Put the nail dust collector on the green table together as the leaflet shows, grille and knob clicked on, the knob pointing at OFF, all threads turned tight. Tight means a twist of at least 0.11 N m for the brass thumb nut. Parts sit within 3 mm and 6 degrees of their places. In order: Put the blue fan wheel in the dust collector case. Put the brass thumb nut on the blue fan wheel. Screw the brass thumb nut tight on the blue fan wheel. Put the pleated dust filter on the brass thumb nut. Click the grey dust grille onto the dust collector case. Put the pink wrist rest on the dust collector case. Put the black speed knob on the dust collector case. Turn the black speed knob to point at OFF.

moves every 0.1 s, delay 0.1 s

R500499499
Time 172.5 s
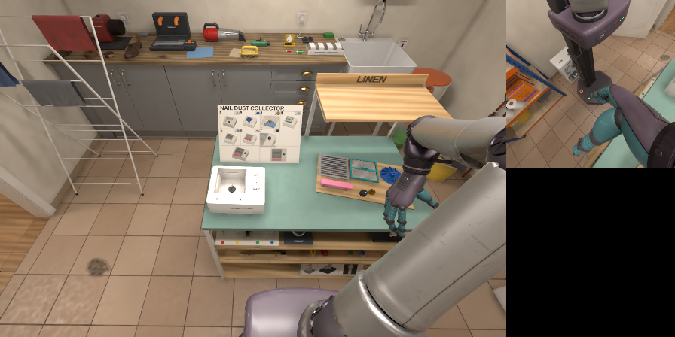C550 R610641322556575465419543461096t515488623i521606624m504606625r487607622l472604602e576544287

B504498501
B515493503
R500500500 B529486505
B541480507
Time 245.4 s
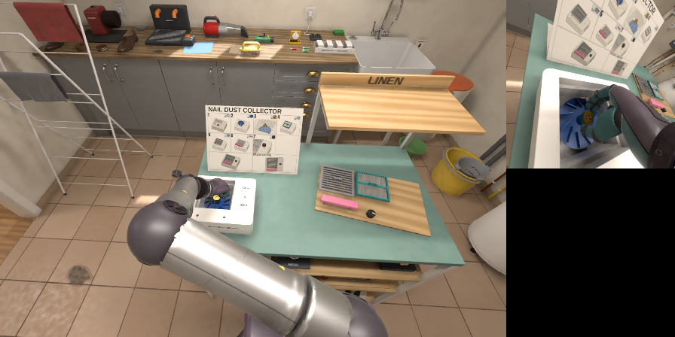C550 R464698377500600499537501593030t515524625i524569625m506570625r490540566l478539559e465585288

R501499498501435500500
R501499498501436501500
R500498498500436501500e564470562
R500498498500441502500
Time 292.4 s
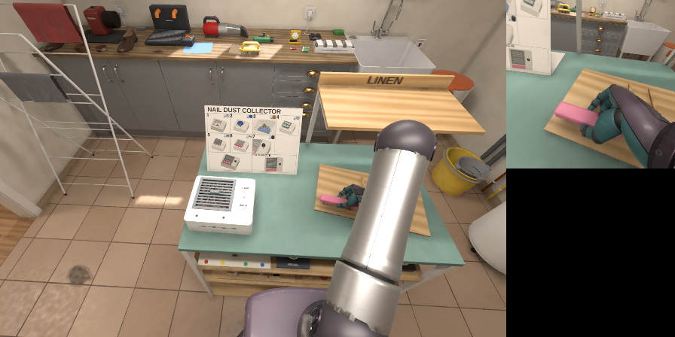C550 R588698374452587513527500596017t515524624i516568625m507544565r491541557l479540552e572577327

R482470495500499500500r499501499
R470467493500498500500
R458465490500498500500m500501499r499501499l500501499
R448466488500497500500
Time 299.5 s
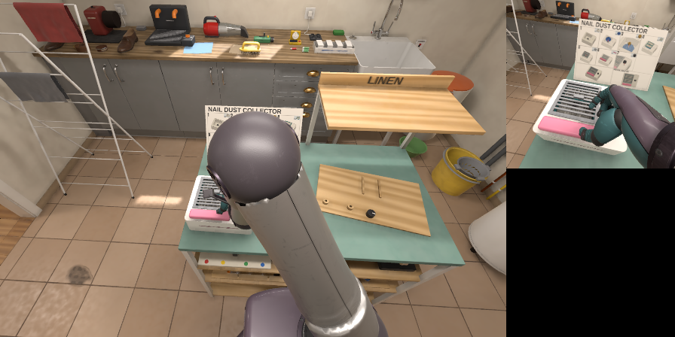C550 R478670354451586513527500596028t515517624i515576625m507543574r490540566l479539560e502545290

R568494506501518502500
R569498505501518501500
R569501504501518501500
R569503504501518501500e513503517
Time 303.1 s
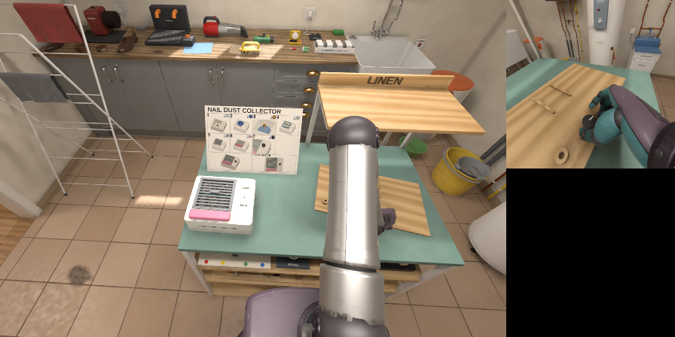C550 R618700363502579561600500497028t515517624i515576625m507543574r490540566l479539559e551582336

hold
R501503499
R501508498
R501513498
R501516498t500505500i500495500
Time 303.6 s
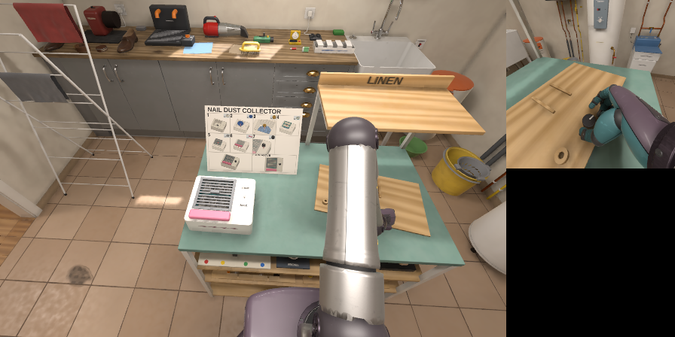C550 R618702363502579561600500497028t515517624i515576625m507543574r490540566l479539559e551585337

R501514498
R500510499i500495500
R500505499t500504500i500495500
Ri500495500
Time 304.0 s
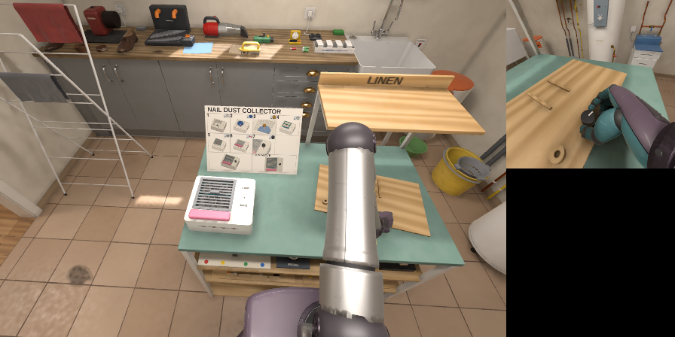C550 R618706363502579561600500497018t515523624i515569626m507543574r490540566l479539559e552588338

Rt500503500i500495500
Rt500504500i500497500
Rt500504499i500495499
Rt500509498i501490497m500500497r500500497l500500498
Rt501513497i502486496
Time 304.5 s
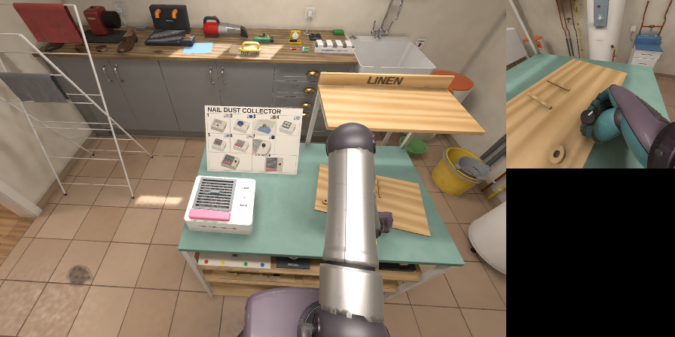C550 R618706363502579561600500497015t515524624i515566625m507543572r490540564l479539558e552589338

Rm500500497r500500497l501500497
Rt501515496i502487496m500500497r500500497
Rm500500497l501500498
R500498499t501514497m500500497r500500497l500500498
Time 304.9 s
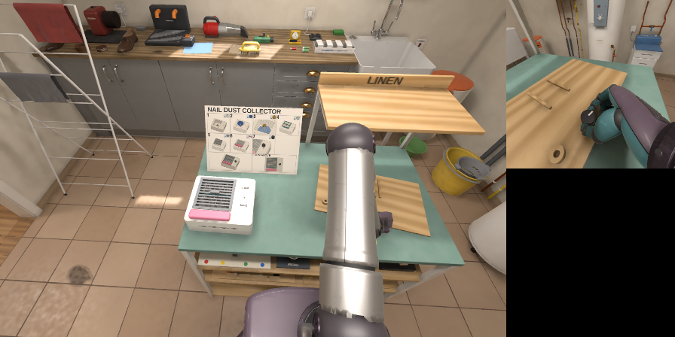C550 R618706363502579561600500497014t515525624i516566625m507543568r490540561l479539555e552589338

R500495499
R499489499500499500500i501486496m500500497r500501497l500500498
R497482499500497500500
R493474500500492500500m500500497r500501498l500501498
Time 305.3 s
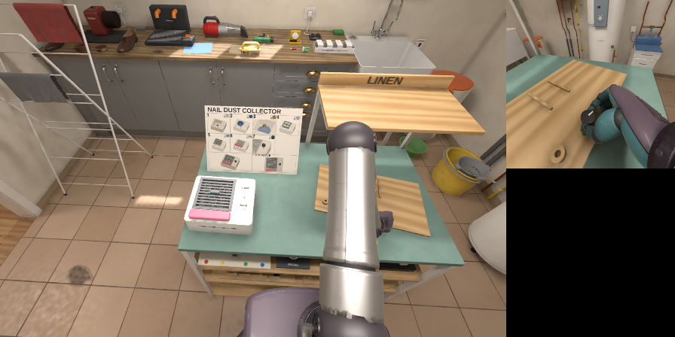C550 R618703362501579561600500498015t515525624i515566625m507544565r490541558l479540553e552586337

R488466501500487500500
R482459502500483500500
R476454502501480500500m500501499r500501499l500501499e502454472
R471452503501478500500e499452468
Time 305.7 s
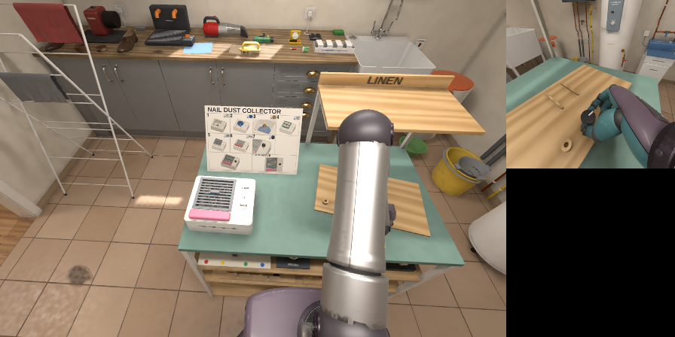C550 R611688364489579560598500518015t515525624i515566625m507544563r490542557l478541552e554572330

R465453504500477500500e497453465
R460455505500476500500r499501499e496455463
R456459505500475500500e495459463
R453464505500475501500e493465465
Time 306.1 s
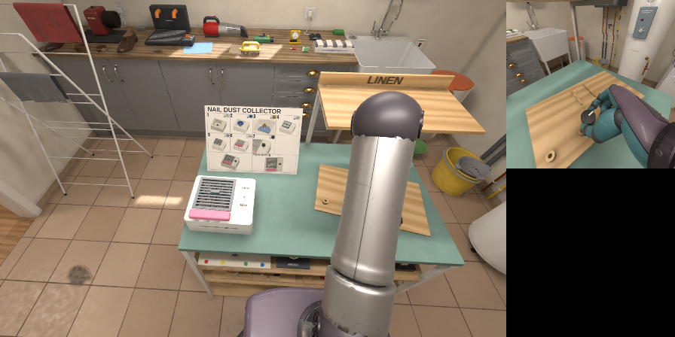C550 R596674365473579555589500545015t515525624i515566625m507544563r490543556l478541551e552556318

R450468506500476501500e492470467
R447473506500476501500
R444476507500476500500
R443481507500476500500
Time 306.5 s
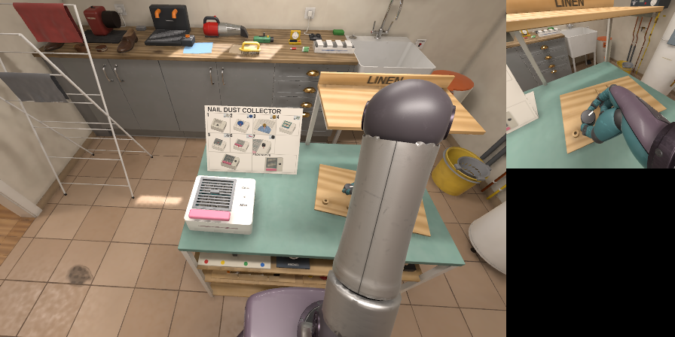C550 R578665367458579545573500568015t515525624i515566625m507544563r490543556l478541551e549547308

R442484507501476500500
R441488507500476501500
R440491506500476501500e490494492
R440493506500476501500
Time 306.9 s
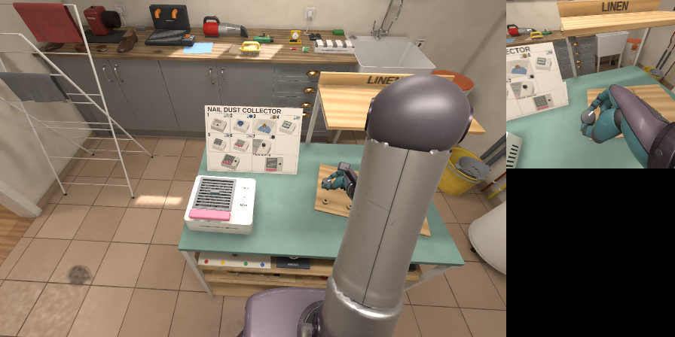C550 R557661370447579531552501586015t515525624i515566625m507544563r490543556l478541551e546543302

R439496506500476500500
R439498506500476500500
R438501505500476500500
R439503504500476501500
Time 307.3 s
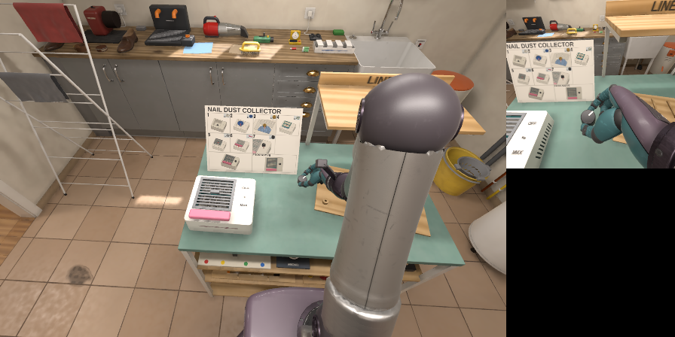C550 R538660371442579517529501596015t515525624i515566625m507544563r490543556l478541551e542543302

R438506504500476501500
R439508504500476501500e486511516
R438511503501476500500e484513519
R440515502501477500500
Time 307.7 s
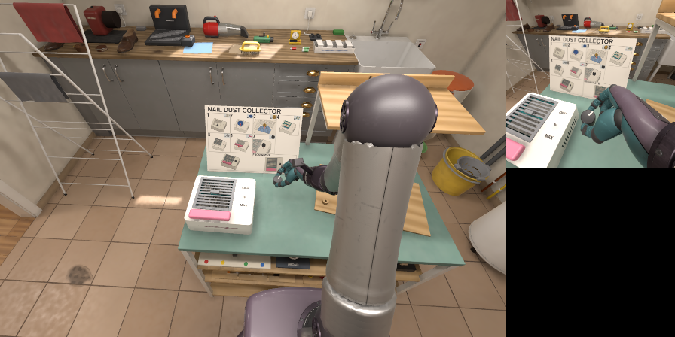C550 R517663372439579500500501600015t515525624i515566625m507544563r490543556l478541551e538546307

R441520502500477500500
R448525501500478500500
R456530501500479501500
R467532500500482501500
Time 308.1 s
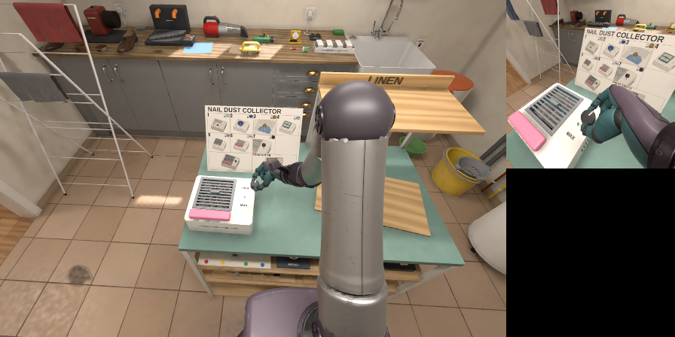C550 R497673372441579481471501596015t515525624i515566625m507544563r490543556l478541551e534554316

R479531499500486500500
R489525499500490500500
R495518498
R499511499
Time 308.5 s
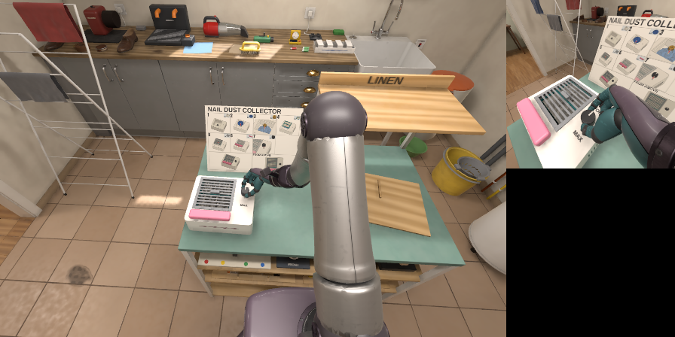C550 R492681372444579475461501592015t515525624i515566625m507544563r490543556l478541551e532562324

hold
R501501499
hold
hold
hold
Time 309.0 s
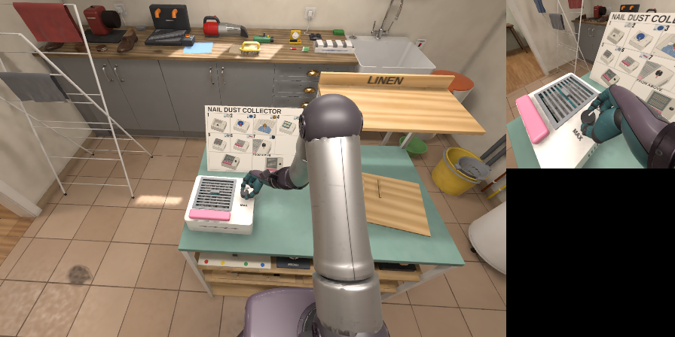C550 R492682372444579475460501592015t515525624i515566625m507544563r490543556l478541551e532563325

hold
R502499499t500514496i502487497m500501500
hold
hold
hold
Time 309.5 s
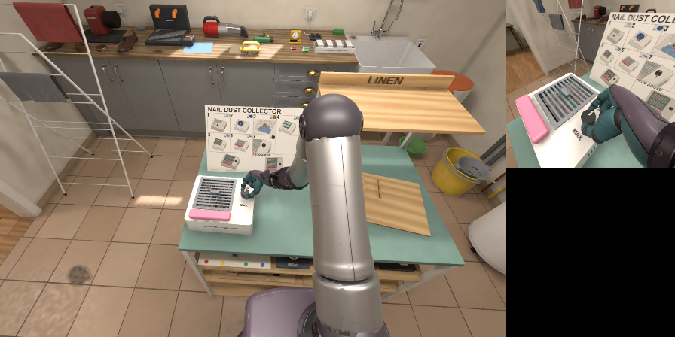C550 R493682372444579475460501592015t514526624i515567625m507545563r490543556l478541551e532563325

R501500498
R500502498501500501500
R500505498
R500507498
R500506499500501500500
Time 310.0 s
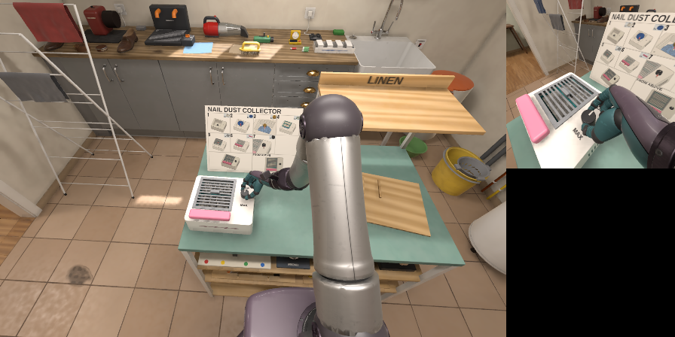C550 R492684372443579475460500592015t514526624i515567625m507545563r490543556l478541551e533564326

R501505499
R501503499
hold
hold
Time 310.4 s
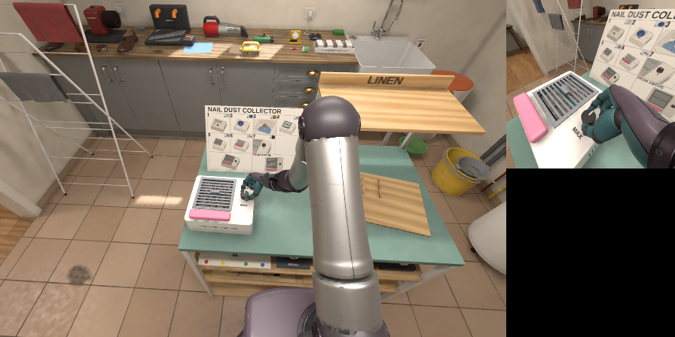C550 R492685372443579476461501592015t514526624i515567625m507545563r490543556l478541551e532565327

hold
R501500499
R501501499
R501502499
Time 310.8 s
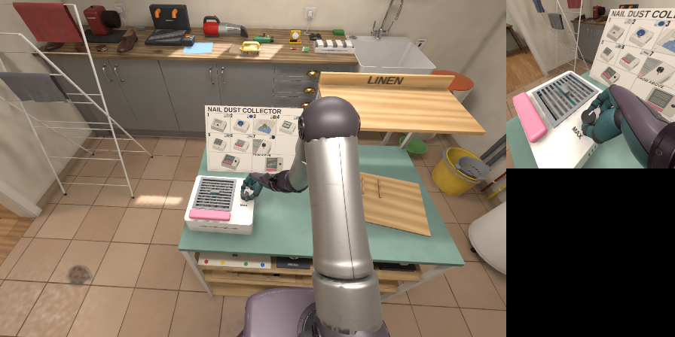C550 R492686372443579476461501592015t514526624i515567625m507545563r490543556l478541551e532566327

R501502499500501500500
R501502499
R501502498t502510498i502489497
Rt501503499i501496499
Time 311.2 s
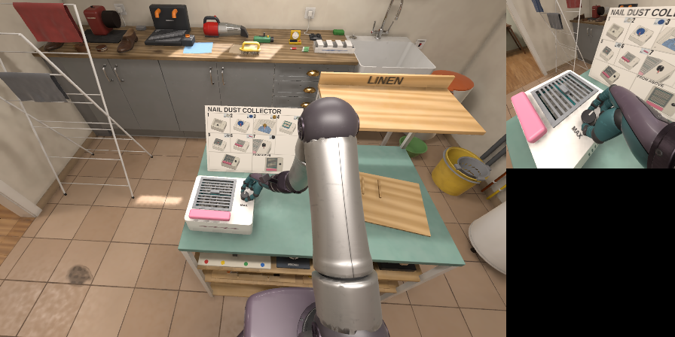C550 R492687372443579476462501592015t515526624i515567625m507545563r490543556l478541551e532566327

Rt500499500i500501500
R501499499t500497500i500503500
Rt500495500i500505500
Rt500491501i500509500m500499505r500500503l500499502
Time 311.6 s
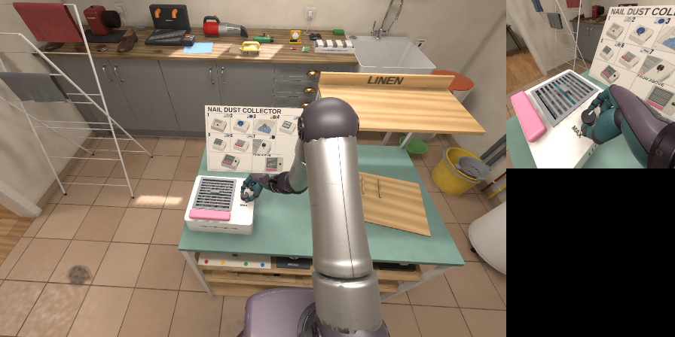C550 R492687372443579476462501592020t515523624i515571626m507545563r490543556l478541551e532566327

Rt500494501i500507500m500498507r500499504l501498505
Ri500503500m500498508r500498507l500499504
Rm499500506r500499504
R501498499r500501503l500500502
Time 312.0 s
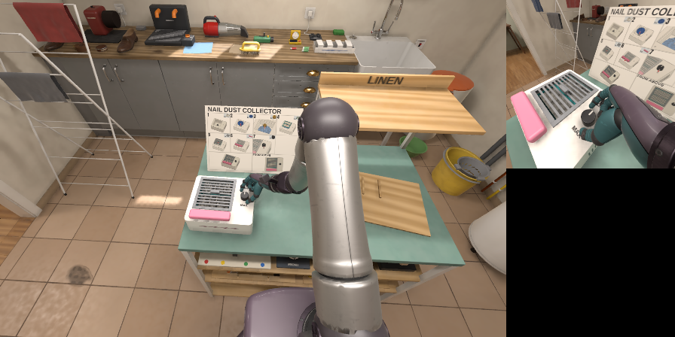C550 R492687372443579476462501592028t514517625i515577626m507543572r490541563l478540556e532566327

R501495499m500500502r500500502
R501490498r500500502l501500502
R502486496m500500501
R505486491r500499501l501500501
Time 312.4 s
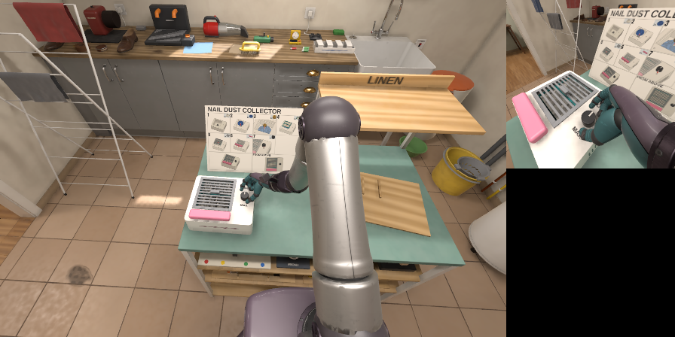C550 R492684371443579476462501592028t514517625i515577626m506543574r490541565l478540558e533564326

R508490485r500499501l500500501
R509496482
R507503484l500499501
R504508488
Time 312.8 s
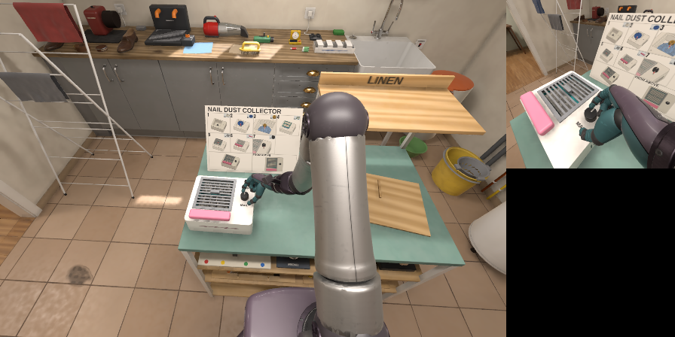C550 R495683366443579476462500593029t514517625i515577626m506544574r490540566l478539559e534561324

R501511492
R499514494500500500500
R498515495i499496500
hold
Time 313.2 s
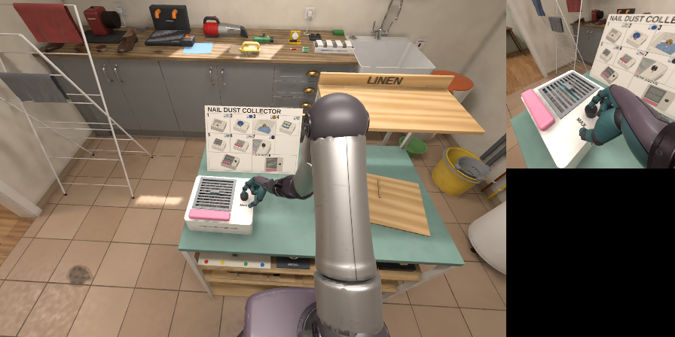C550 R495684367441578479463497593029t514517625i517579625m506544574r490540566l478539560e534563326

R497514495
R497511494i497496500
R498508495
R498503496i497496500
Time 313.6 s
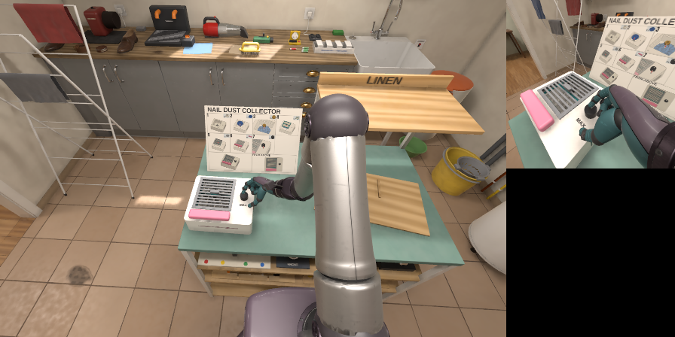C550 R495684367441578480463496593029t514517625i517579625m506544574r490540566l478539560e534563326

R499498498i496495500
R498494503i496495500
R495494510
R494495514
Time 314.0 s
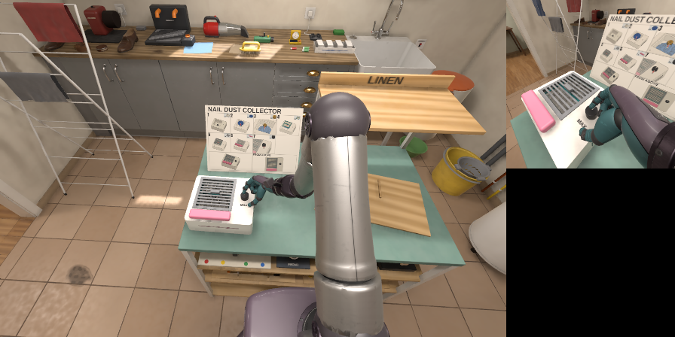C550 R494682367443579477462499593028t514517625i514575626m506543574r490540566l478539560e534562324

R493496514i501500500
R495499510i501502500
R498502506
R500507502
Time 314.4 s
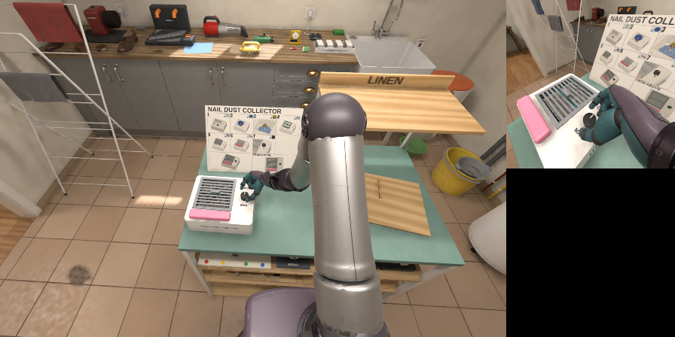C550 R492682372443579477462500593028t514517625i515576626m506544574r490540566l478539560e533563325

R501511499
R501513499
R501511499
R501507499t500506500i500494500
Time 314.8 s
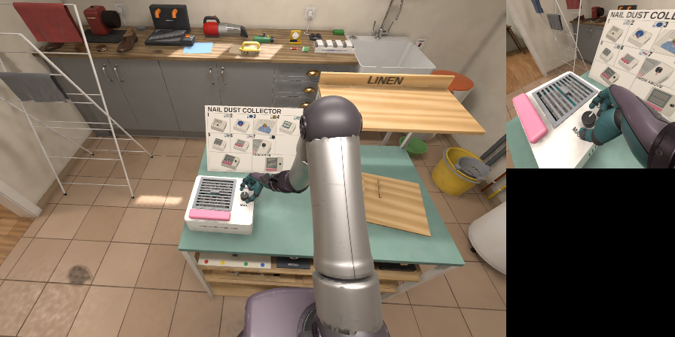C550 R492686372443579476462500593028t514517625i515577626m506544574r490540566l478539560e533566327

R501503499
Rt500505500i500494500
Rt500505500i500494500
Rt500505500i500494500
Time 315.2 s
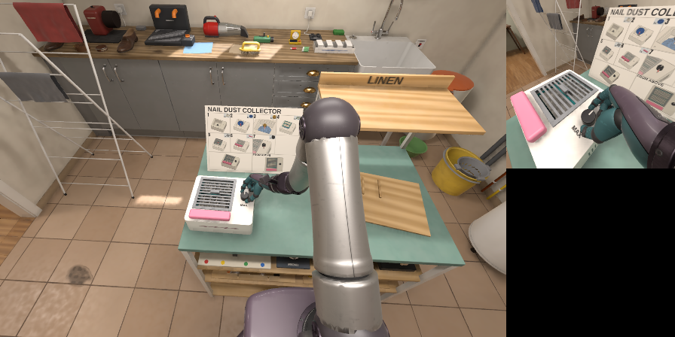C550 R492687372443579477462500593017t515524625i515569626m506544574r490540566l478539560e533566328

R501498499t500505500i500496500
R501497499t500501499i500497499
R502496499t501506498i501492498m500500499l501500499
Rt502512497i502486496m500500497r500500497l501500497
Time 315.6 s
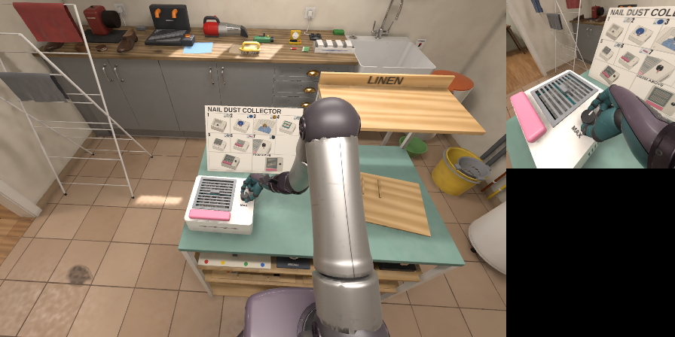C550 R492687372443579476462500593015t515526624i515568626m506544574r490540566l479539559e533566327

Rt502515496i503483495
Rm500500497r500500497l501500497
Ri502484496m500500497r500500497l501501497
Rm500500497
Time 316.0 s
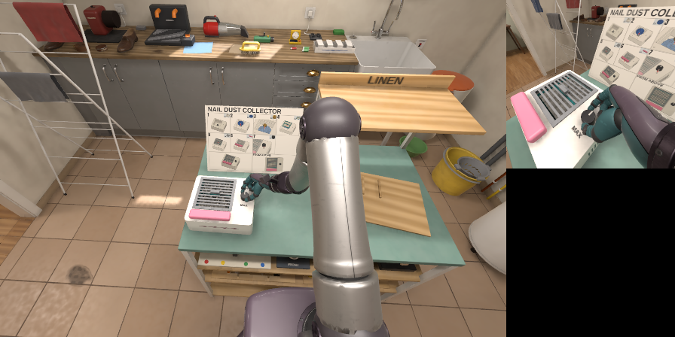C550 R493687372443579476462500593014t515527624i515568626m506544570r490540562l479539555e533566327

Rm500500497r500500497l500500498
Rt501510498i501487497l500500499
Rt501503499i501496499m500500501r500500501
Rt500499500i500501500l500500501
Rt500497500i500503500
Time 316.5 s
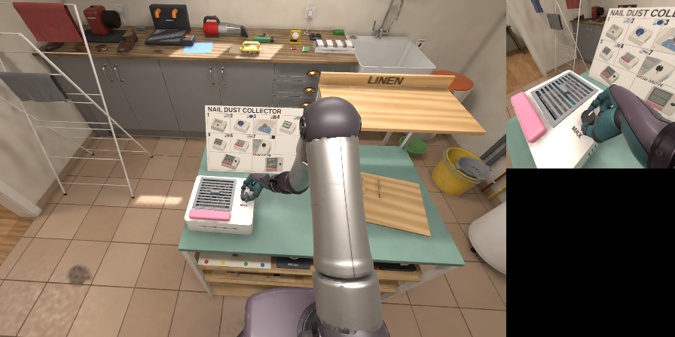C550 R493686372443579477462500593016t514525624i515569626m506544569r490540561l479540554e533566327

R501498499t501500500i501500500
R501496499t500498500i500501500e496498498
R501492499t500491500i500508500m500500502r500500501l501500501
R501484498t500485500i500514499r500500502l500500502
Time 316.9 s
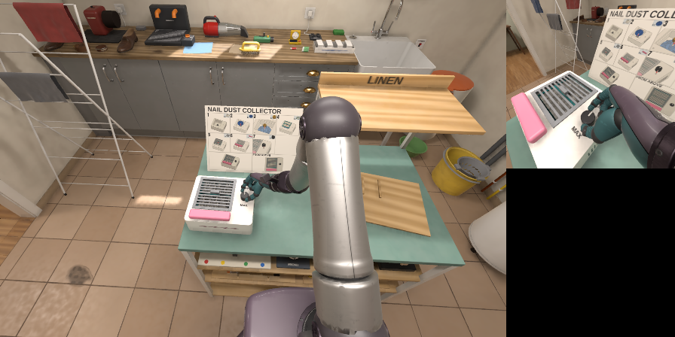C550 R493685372443579477462500593022t515522624i515573626m506544569r490540561l479539555e532565326

R503477496m500500504l500500503
R506471492r500500502l500500503
R510469487i500502500r500500502
R514468483m500500501r500500502l500500502
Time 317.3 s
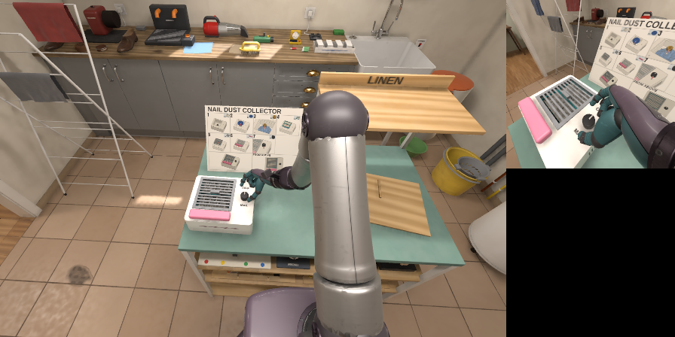C550 R495675369443579477462500593040t515509624i515585625m506544573r490540564l478539558e533558321

R517469480m500500501r500500502
R516474482
R513480485
R507488491
